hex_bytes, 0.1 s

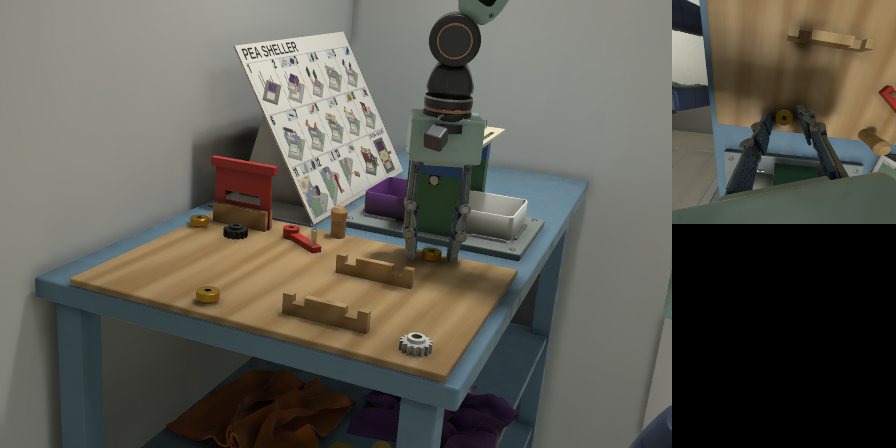R 159 368 1077, 0 100 1, -100 0 1, 44. Base. Camera 1262, 2 31 95, 100 -6 0

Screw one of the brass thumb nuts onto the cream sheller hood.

8008008007FE7FE7E5F7C800800800
